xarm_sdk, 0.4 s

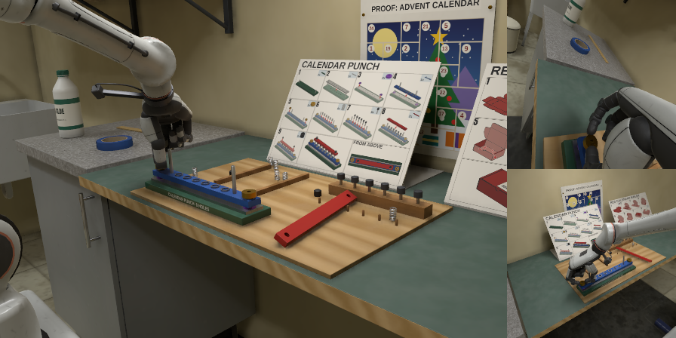R 530 243 917, 3 2 -100, 62 78 4, 7, tips 19 45 155, 31 85 157, 9 62 100, -14 58 88, -31 58 80. Base. Camera -57 -750 1229, 63 72 -28, 74 -67 -5
arm.set_servo_cartesian([529.6, 243.4, 916.6, 178.0, 0.3, 141.7])
arm.set_gripper_position(44)
arm.move_thumb(18.8, 45.3, 154.8)
arm.move_index(31.5, 85.0, 157.4)
arm.move_middle(9.3, 62.4, 99.7)
arm.move_ring(-14.0, 58.0, 88.5)
arm.move_little(-30.9, 58.1, 79.7)
base.move(0.0, 0.0, 0.0)

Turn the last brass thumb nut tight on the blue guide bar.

arm.set_servo_cartesian([530.2, 242.8, 915.5, 178.1, 0.3, 141.7])
arm.set_gripper_position(34)
arm.move_thumb(24.2, 42.4, 154.5)
arm.move_index(24.6, 86.3, 156.4)
arm.move_middle(9.3, 62.4, 99.0)
arm.move_ring(-14.0, 58.0, 88.6)
arm.move_little(-30.5, 58.2, 79.7)
base.move(0.1, -0.1, 0.0)
